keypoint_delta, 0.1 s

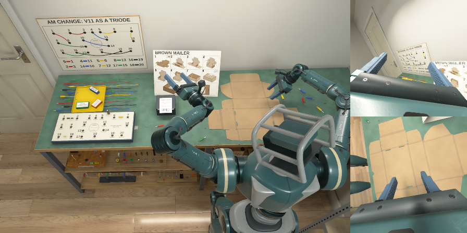R 534 1190 978, -50 86 -2, -2 1 100, 63. L -20 879 828, -61 -17 77, 59 55 59, 110. Base. Camera 1360, -2 82 57, 100 2 0

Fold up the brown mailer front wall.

R500500500 L495489507563448510505523528
